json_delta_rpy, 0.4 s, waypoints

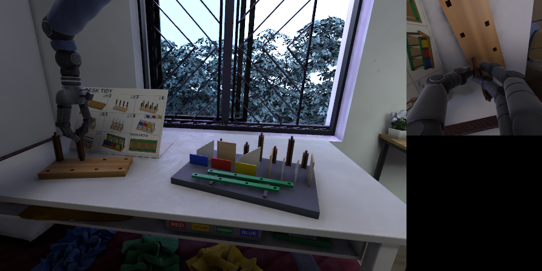R 682 70 121, -9 -3 -100, -100 1 9, 4, tips 0 -14 177, 15 18 178, -15 7 176. Base. Camera 147 -626 367, 89 34 -31, 36 -93 1

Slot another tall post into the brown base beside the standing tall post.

{"arm": {"position": {"x": 0.4, "y": -0.1, "z": 3.2}, "grip": 0.00, "thumb": {"thumb_x": 0.0, "thumb_y": 5.0, "thumb_z": -2.3}, "index": {"index_x": 0.0, "index_y": -7.6, "index_z": -2.7}, "middle": {"middle_x": 0.0, "middle_y": 0.5, "middle_z": 0.5}}}
